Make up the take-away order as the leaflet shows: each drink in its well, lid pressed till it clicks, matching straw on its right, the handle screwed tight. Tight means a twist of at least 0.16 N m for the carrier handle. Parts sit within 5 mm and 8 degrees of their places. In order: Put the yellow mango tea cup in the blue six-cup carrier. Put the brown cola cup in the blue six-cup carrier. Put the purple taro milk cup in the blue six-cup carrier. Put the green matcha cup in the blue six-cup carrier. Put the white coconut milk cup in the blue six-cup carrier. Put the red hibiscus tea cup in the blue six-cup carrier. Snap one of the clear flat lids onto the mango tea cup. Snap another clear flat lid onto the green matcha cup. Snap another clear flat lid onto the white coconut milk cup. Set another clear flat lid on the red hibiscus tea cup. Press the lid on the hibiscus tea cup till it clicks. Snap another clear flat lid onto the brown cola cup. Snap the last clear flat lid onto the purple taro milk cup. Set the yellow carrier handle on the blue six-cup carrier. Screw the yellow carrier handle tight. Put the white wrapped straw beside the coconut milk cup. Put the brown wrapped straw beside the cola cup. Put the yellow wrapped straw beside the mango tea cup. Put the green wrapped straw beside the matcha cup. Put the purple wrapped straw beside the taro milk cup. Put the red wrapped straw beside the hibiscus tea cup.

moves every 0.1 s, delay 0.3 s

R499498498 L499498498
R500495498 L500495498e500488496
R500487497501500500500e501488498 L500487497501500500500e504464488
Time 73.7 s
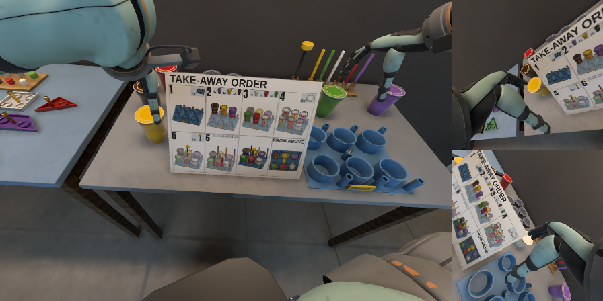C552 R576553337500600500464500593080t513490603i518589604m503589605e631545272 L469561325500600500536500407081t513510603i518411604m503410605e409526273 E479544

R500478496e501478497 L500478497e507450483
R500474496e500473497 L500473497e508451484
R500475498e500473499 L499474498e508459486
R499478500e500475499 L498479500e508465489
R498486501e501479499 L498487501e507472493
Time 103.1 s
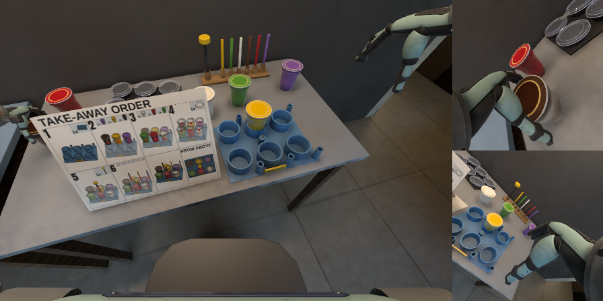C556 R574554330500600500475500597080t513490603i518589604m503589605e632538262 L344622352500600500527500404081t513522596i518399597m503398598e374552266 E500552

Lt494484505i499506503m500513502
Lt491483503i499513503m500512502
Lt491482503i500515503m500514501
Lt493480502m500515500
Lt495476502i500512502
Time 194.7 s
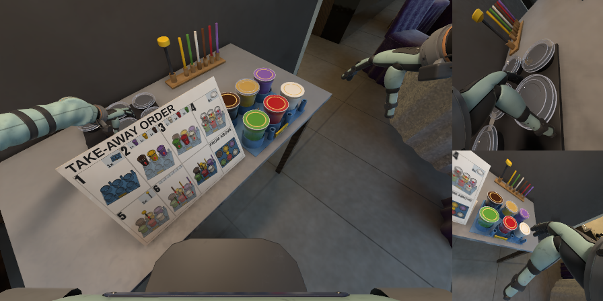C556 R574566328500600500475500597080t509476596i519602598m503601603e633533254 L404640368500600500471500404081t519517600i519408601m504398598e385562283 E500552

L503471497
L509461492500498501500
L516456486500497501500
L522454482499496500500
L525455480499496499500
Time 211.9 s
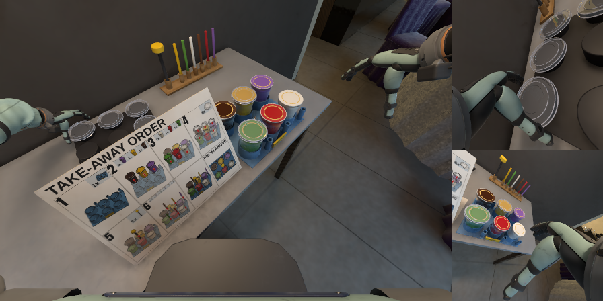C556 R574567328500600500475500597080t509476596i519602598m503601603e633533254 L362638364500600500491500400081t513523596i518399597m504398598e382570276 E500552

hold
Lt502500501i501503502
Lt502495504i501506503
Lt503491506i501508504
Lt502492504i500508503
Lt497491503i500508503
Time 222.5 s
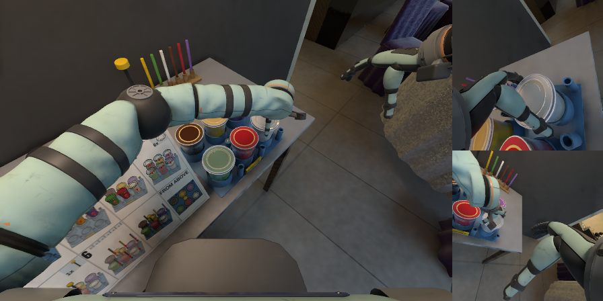C556 R574567328500600500475500597080t509476596i519602598m503601603e632534255 L534620359499600500500500400081t516517601i519407600m504398598e465560308 E500552

L498496498t500502499i500499499m500498499
L499496497t500503498i500498499m500497498
L499495497i500498498m500496497
L499492498t500505496i500493495m500495495
L499488499t499507495i499490494m500497498
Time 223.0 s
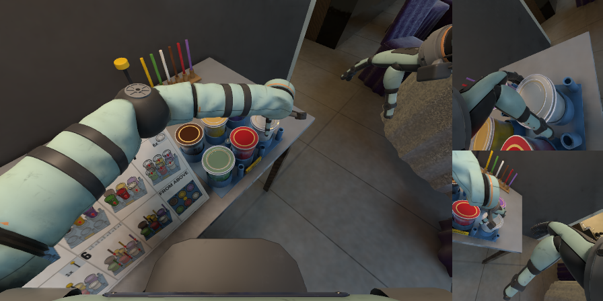C556 R574567328500600500475500597080t509476596i519602598m503601603e632533254 L533619358499600500500500400081t516519600i519405599m504397597e465559308 E500552

L499482499t498505496i499491495m499500500
L499478499t497502498i499496498m500503502
L499484499i500501501m500504503
Lt499499500i500503502
hold
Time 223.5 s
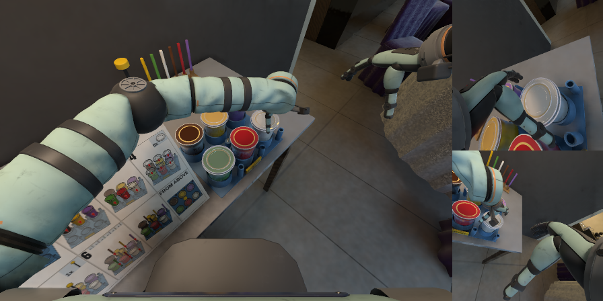C556 R574567328500600500475500597080t509476596i519602598m503601603e632533254 L534612358499600500500500400081t514525595i518395593m503394595e464556309 E500552

hold
L491489500500501499500t500499501i500499499
L481480502t500498501i500501500m500502500
L467483505t499500500i500500501m500502501e468488507
L454490507t500499500i500499500
L448495508t500495502i500502501m500502501
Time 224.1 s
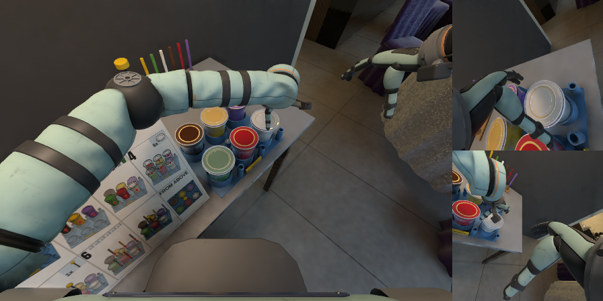C556 R574567328500600500475500597080t509476596i519602598m503601603e632533254 L531608359500600501500501400081t513524595i518397595m503397597e458553310 E500552

L446499509499501500500t500499500i500502501m500500501
L446500510t500499500m500501500
L446500509t500496502i500504502m500502500
L446499509500501500500t500491505i500507503m500504501
L446499509
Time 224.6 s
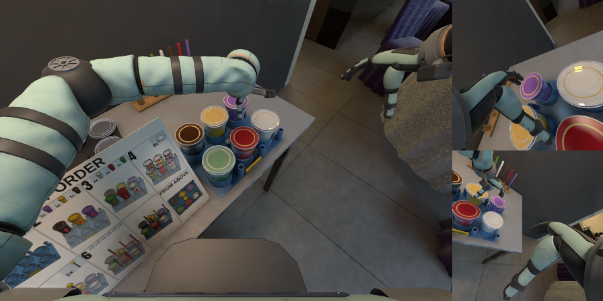C556 R574567328500600500475500597080t509476596i519602598m503601603e632533254 L509604363500600501499501400081t513521596i518398596m503399598e439551312 E500552

L446500508t500494503e462497487
L446500507499501500500t500496502i500503502m500502501
L446501505t500510495i500494498m500496499
L446502504t499511495
L446502503t498510495
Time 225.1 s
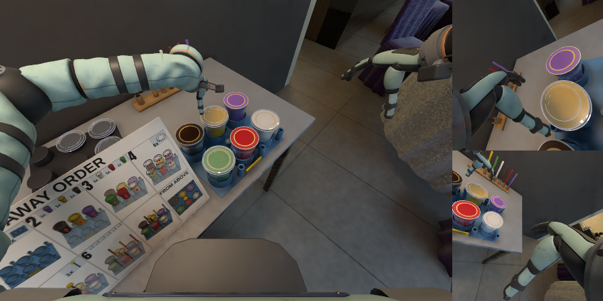C556 R574567328500600500475500597080t509476596i519602598m503601603e633533254 L480605368500600501497501400081t513513601i518405599m503403599e415551307 E500552

L446503501500501500500t500504498
L446504498
L447505496
L447506495
L447506493500501501500
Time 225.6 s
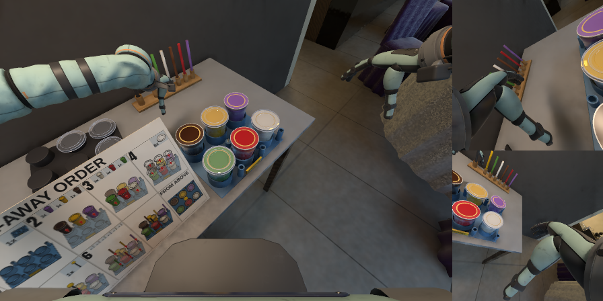C556 R574567328500600500475500597080t509476596i519602598m503601603e633533254 L448607370500600500495500400081t512522597i518399597m503399598e393551293 E500552

L447507491e480495476
L448508490500501500500e483495478
L449509488
L449509486
L449509486500501500500
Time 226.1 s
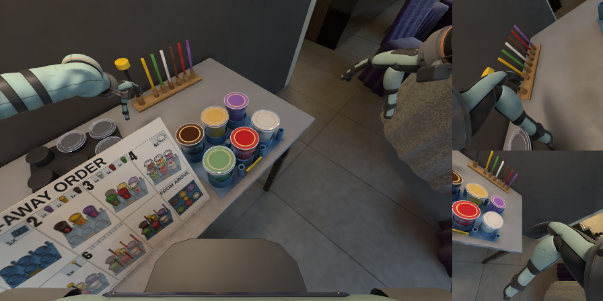C556 R574567328500600500475500597080t509476596i519602598m503601603e633533254 L421611368500600500494500400081t513522597i518399597m503399598e383550282 E500552

L449509486
L449509486
L450509486
L450510486500501500500
L450510485
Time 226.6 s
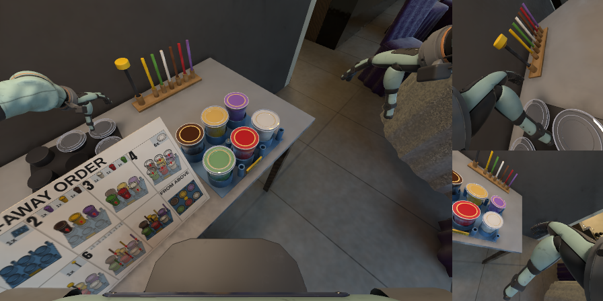C556 R574567328500600500475500597080t509476596i519602598m503601603e633533254 L393617361500600500492500400081t513522597i518399597m503399598e375548270 E500552

L455510487
L462511489500501501500
L474512492
L486512495
L495507497
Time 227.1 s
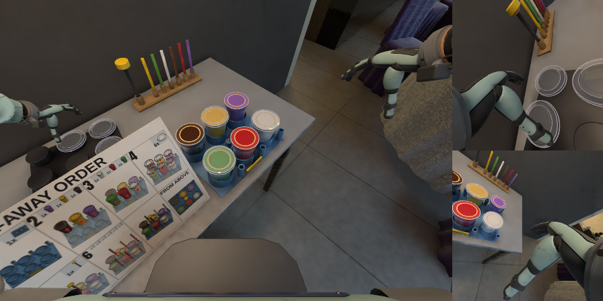C556 R574567328500600500475500597080t509476596i519602598m503601603e633533254 L366623354501600500492500400081t513522597i518399597m503399598e372553263 E500552

hold
hold
hold
hold
L501498500
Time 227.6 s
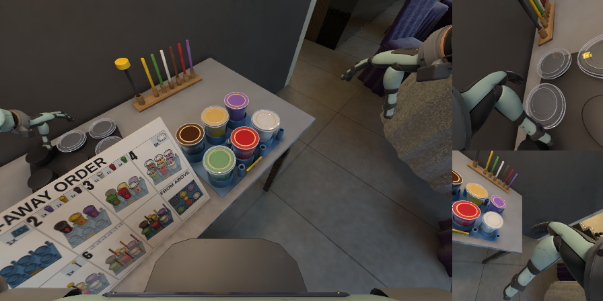C556 R574567328500600500475500597080t509476596i519602598m503601603e633533254 L358628351500600500491500400081t513522597i518399597m503399598e373557263 E500552

L502498500
hold
hold
hold
L501498499
hold
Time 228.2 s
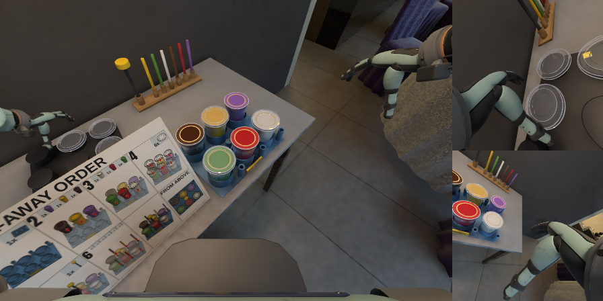C556 R574567328500600500475500597080t509476596i519602598m503601603e633533255 L359628352500600500491500400081t513522597i518399597m503399598e373557263 E500552

hold
L500507499
L499517499
L499522500
L499521500e506513507
L500516499
L501510499
L501504499
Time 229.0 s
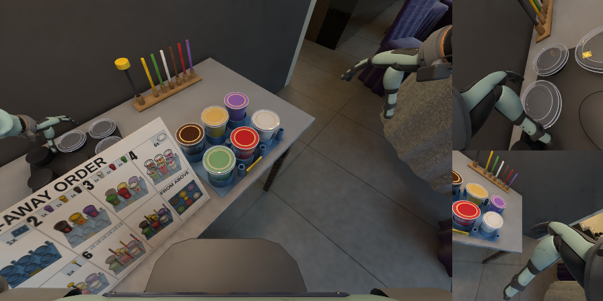C556 R574567328500600500475500597080t509476596i519602598m503601603e633533255 L358635352500600500491500400081t513522597i518399597m503399598e374562265 E500552

hold
hold
hold
Lt502499502i501503502
Lt503493505i501508504
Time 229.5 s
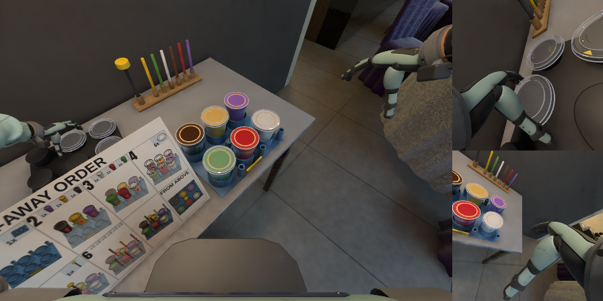C556 R574567328500600500475500597080t509476596i519602598m503601603e633533254 L358640352500600500491500400081t513522597i518399597m503399598e375565267 E500552

Lt503491505
Lt496490504i500508503
Lt492489503i500508503
L500499499t489489503
Lt490491502i500508503
Lt496493502
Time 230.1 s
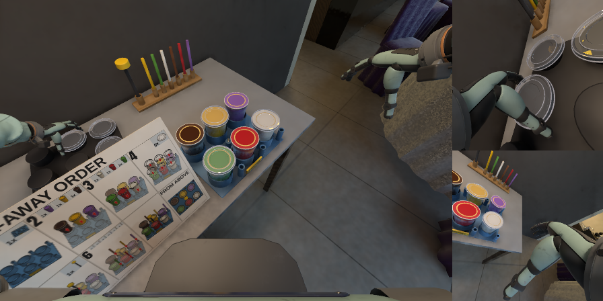C556 R574567328500600500475500597080t509476596i519602598m503601603e633533255 L358640352500600500491500400081t512516601i519406600m503399598e375565267 E500552

Lt504495502
Lt507495503
hold
hold
L502485499
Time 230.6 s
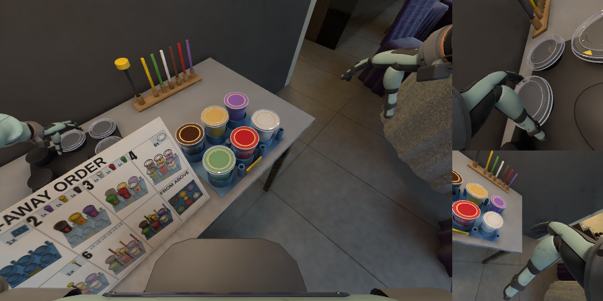C556 R574567328500600500475500597080t509476596i519602598m503601603e633533255 L358640352500600500491500400081t505515600i520406600m503399598e375565267 E500552

L506472500
L520467504501501500500
L536469507
L546473510500501500500
L550477511499502500500
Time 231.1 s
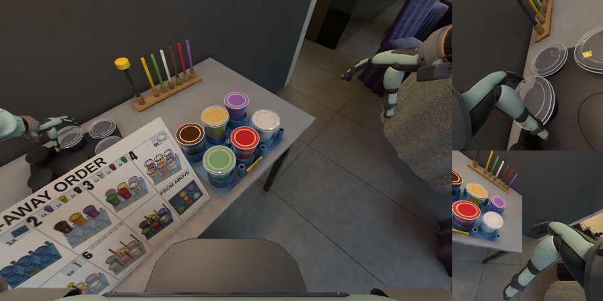C556 R574567328500600500475500597080t509476596i519602598m503601603e633533254 L362631353500600500490500400081t510517601i520407601m503399598e374558265 E500552

L551479511500502499500
L551479511500501499500
L551479511500501499500
L550480511500502499500e509493517
L551480511
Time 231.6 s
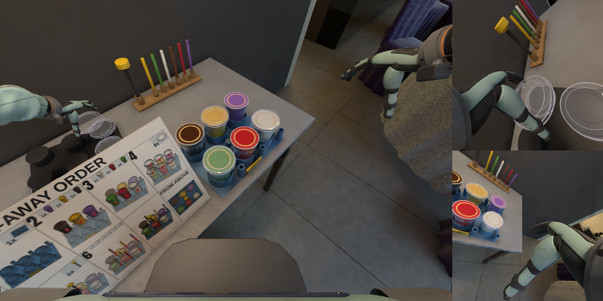C556 R574567328500600500475500597080t509476596i519602598m503601603e633533254 L386620359500600500488500401081t510517601i520407601m503399598e374550267 E500552

L551480511500502500500
L552481509
L552482507500502499500
L552483503
L553485499500501500500
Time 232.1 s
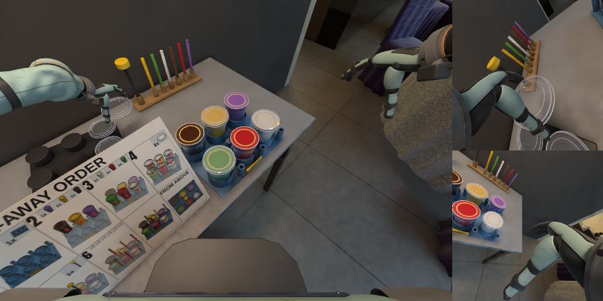C556 R574567328500600500475500597080t509476596i519602598m503601603e633533254 L416609366500600500485500401081t510517601i520407601m503399598e380546279 E500552

L553487495500502500500
L553489491
L553491486500501500500e520496520
L552493482500502500500e521495519
L550495478
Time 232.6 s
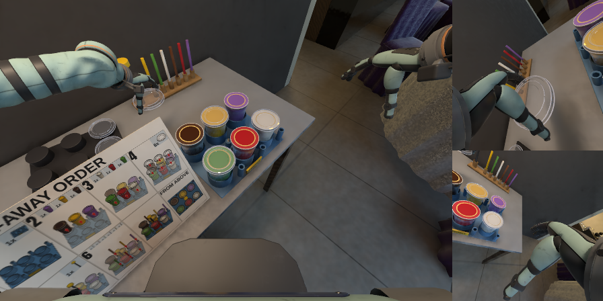C556 R574567328500600500475500597080t509476596i519602598m503601603e633533254 L443602366500600500482500402081t510517601i520407601m503399598e387546287 E500552

L548497474
L546501470500502500500
L545502468
L543502467499502500500
L542503466
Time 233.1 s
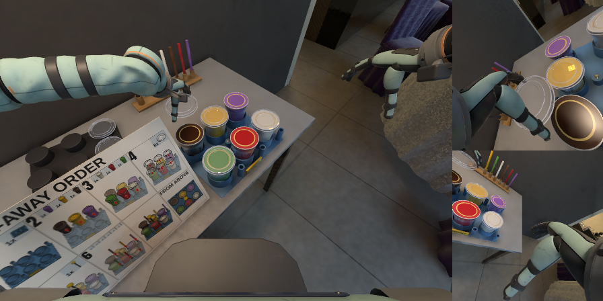C556 R574567328500600500475500597080t509476596i519602598m503601603e633533254 L470601355500600501480501402081t510517601i520407601m503399598e398544297 E500552

L543503465500501499500
L542503465500502499500
L542503465500502500500
L542503465
L538503468500502500500
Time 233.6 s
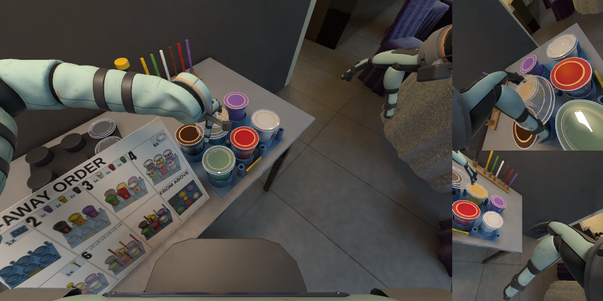C556 R574567328500600500475500597080t509476596i519602598m503601603e633533254 L495603337500600501477501403081t510517601i520407601m503399598e413545306 E500552

L533502472
L525501479
L516500485
L507500492
L501499497
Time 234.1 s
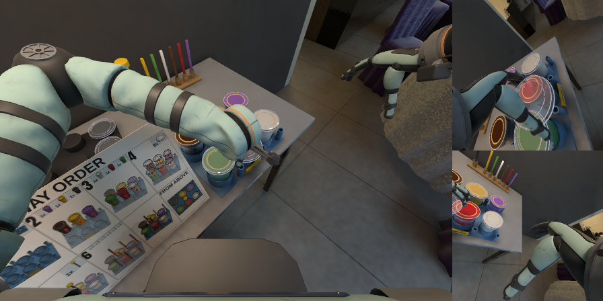C556 R574567328500600500475500597080t509476596i519602598m503601603e632533254 L517605319500600501475500403081t510517601i520407601m503399598e439546312 E500552

hold
hold
hold
hold
hold
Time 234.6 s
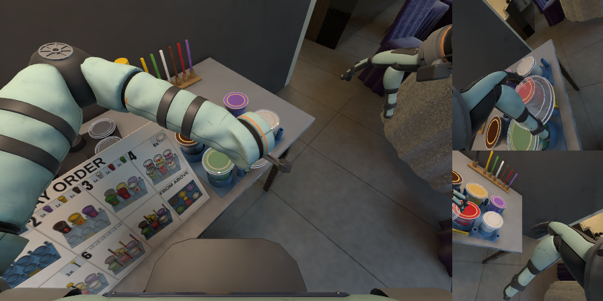C556 R574567328500600500475500597080t509476596i519602598m503601603e632533254 L519605317500600500475500403081t510517601i520407601m503399598e441546312 E500552

L498499499
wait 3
B500498503
B501492510
B502484521
B503476533
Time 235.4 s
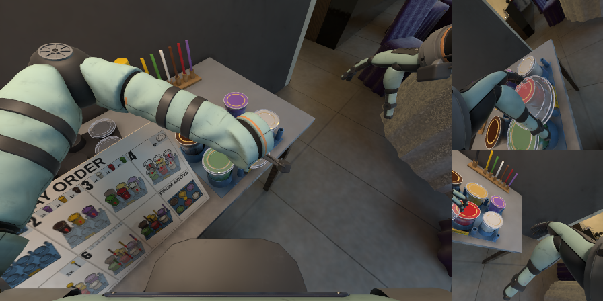C556 R574567328500600500475500597080t509476596i519602598m503601603e632533254 L519606318500600500475500403081t510517601i520407601m503399598e441546312 E500552

B504469544
B505462553
L501499499 B507456561
B508451568
B508448573
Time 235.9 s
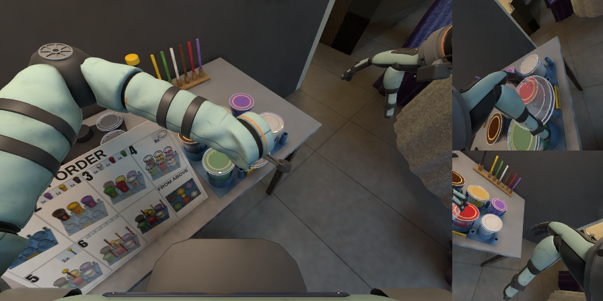C556 R574567328500600500475500597080t509476596i519602598m503601603e633533255 L519606318500600500474500403081t510517601i520407601m503399598e442546313 E500552

B509446576
B509445578
B509445577
B509447574
B508450570
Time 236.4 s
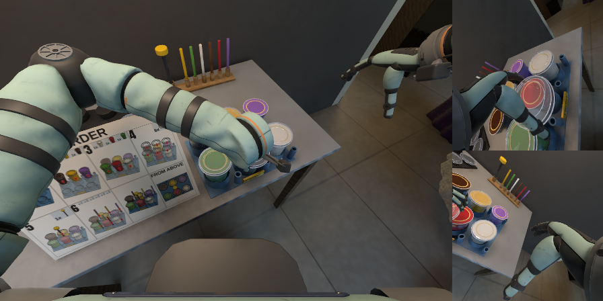C556 R574567329500600500475500597080t509476596i519602598m503601603e632534255 L519606318500600500475500403081t510517601i520407601m503399598e441546313 E500552

B507453565
B506458558
B505465549
B504472539
B502480528
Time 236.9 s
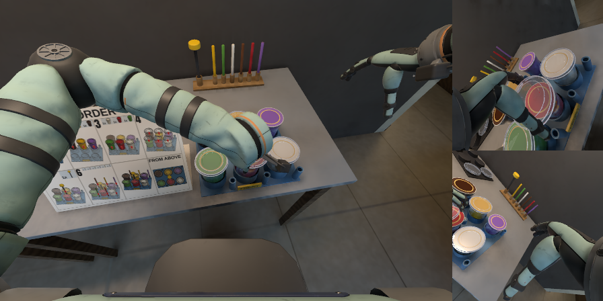C556 R573567328500600500475500597080t509476596i519602598m503601603e633534258 L518606318500600500475500403081t510517601i520407601m503399598e440546311 E500552

B501488517
hold
hold
hold
hold
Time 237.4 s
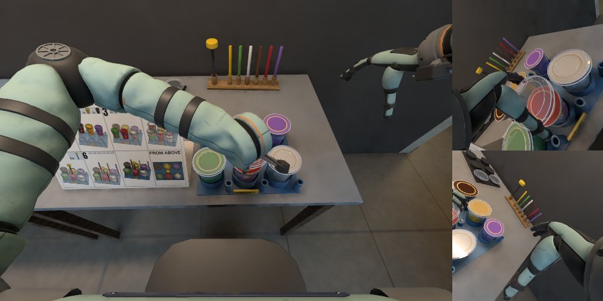C556 R573567328500600500475500597080t509476596i519602598m503601603e631534255 L518606317500600500474500403081t510517601i520407601m503399598e439546312 E500552

hold
hold
hold
hold
hold
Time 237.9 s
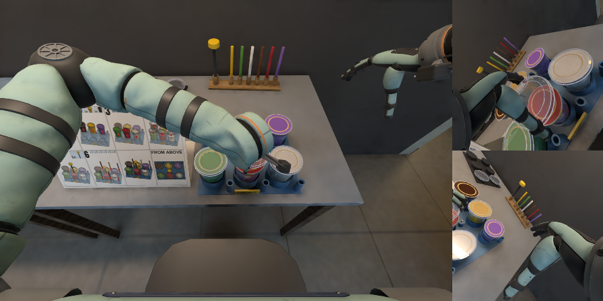C556 R574567328500600500475500597080t509476596i519602598m503601603e633533254 L519606317500600500475500403081t510517601i520407601m503399598e441546312 E500552

L498504501
L498508503500499500500
L498506501
hold
hold
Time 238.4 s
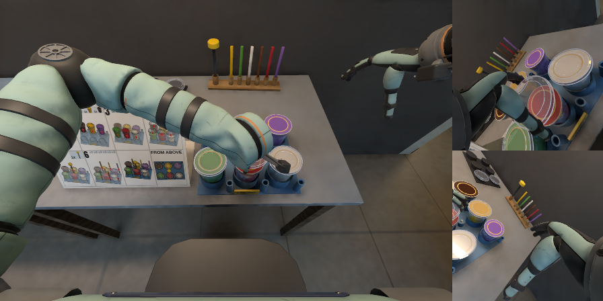C556 R574567328500600500475500597080t509476596i519602598m503601603e633533254 L518607318500600500475500403081t510517601i520407601m503399598e441547312 E500552

hold
hold
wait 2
L499506501501500499500
L499514502501500498500
L499517501
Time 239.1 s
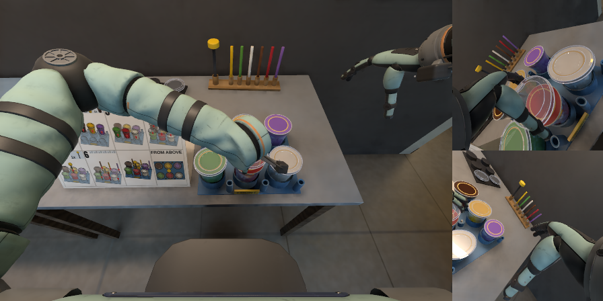C556 R574567328500600500475500597080t509476596i519602598m503601603e632533254 L518608318500600500475500403081t510517601i520407601m503399598e441548312 E500552

L499517500
L499514499
L499509499
L499506499
L499504499
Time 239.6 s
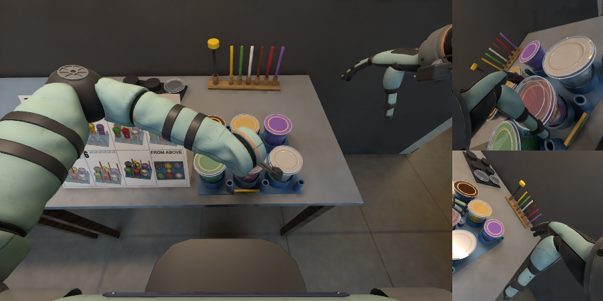C556 R574567328500600500475500597080t509476596i519602598m503601603e632533254 L518617319502600501475501403081t510517601i520407601m503399598e441555312 E500552

L499505499t501493503
L499506500t502492503
Li500505502
Lt502492503i500504501
Lt501493503
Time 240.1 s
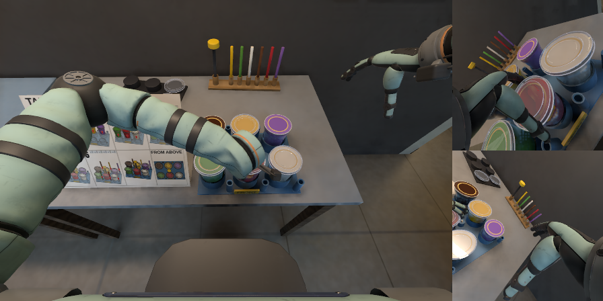C556 R574567328500600500475500597080t509476596i519602598m503601603e633534255 L518619320502600500475500403081t509520599i519408601m503399598e441557312 E500552

Li499505502
Lt501495502i500503501
L498502498t501498501i500501500
L498500497t501500500i500499500
L499499497t500501499i500498499m500498499
L499498498t499502499i500498499m500497498
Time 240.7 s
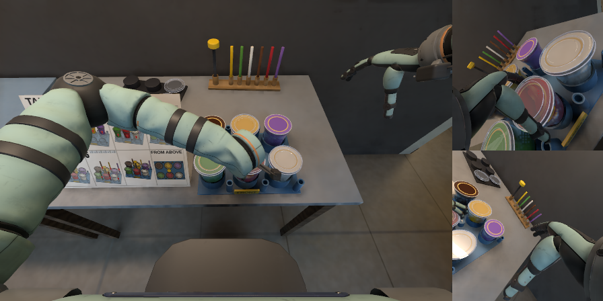C556 R574567328500600500475500597080t509476596i519602598m503601603e632534255 L518619320501600500475500403081t509519599i519409602m503399598e441557312 E500552

L498497498t499503498i500498498m500496497
L498496498t499504497i500496497m500496497
Lm500498499
Lt499503497i500496499m500501501
Lt503502498i499497499m500503502
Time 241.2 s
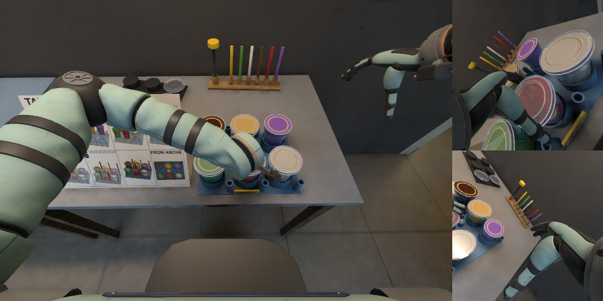C556 R574567328500600500475500597080t509476596i519602598m503601603e632533254 L518619319502600501475501403081t509522598i520405600m503395596e440556312 E500552

Lt503501499i499497498
Li498497499
Lt502499501i499497499
hold
hold
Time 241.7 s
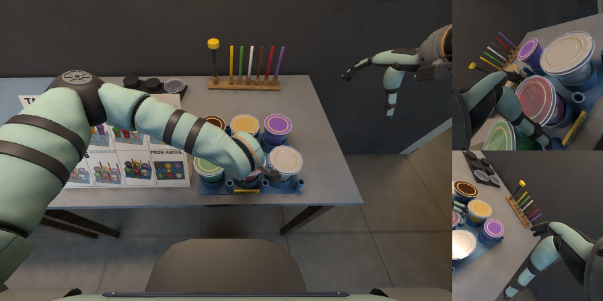C556 R574567328500600500475500597080t509476596i519602598m503601603e632533254 L518619319502600501475501403081t511525594i518398596m503397597e440556312 E500552

L499487495498500500500
L498477490496500501500
L494483477496500502500
L492493466495500502500
L493500468495500502500
L494504477497500502500
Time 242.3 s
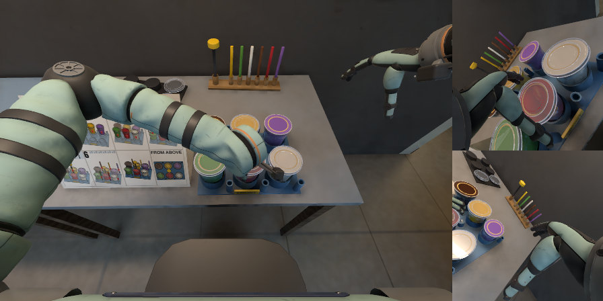C556 R574567328500600500475500597080t509476596i519602598m503601603e632533254 L517613314500600497475497403081t513524595i518398596m503397597e440551312 E500552

L496506488498500501500
L499505496
L499504499
L499504499
hold
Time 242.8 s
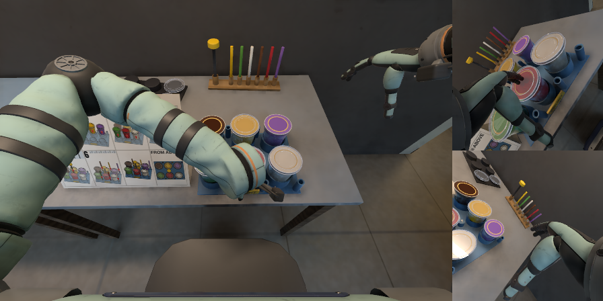C556 R574567328500600500475500597080t509476596i519602598m503601603e632533255 L515615304498600492476492403081t513524595i518398596m503397597e442550312 E500552

hold
hold
Rt503506503i498495502m500496498 L498490500500500500500m501501502
Rt504502500i498499499m500501495 L495477500501500500500m501501502
Rt502501500 L484470502501500500500
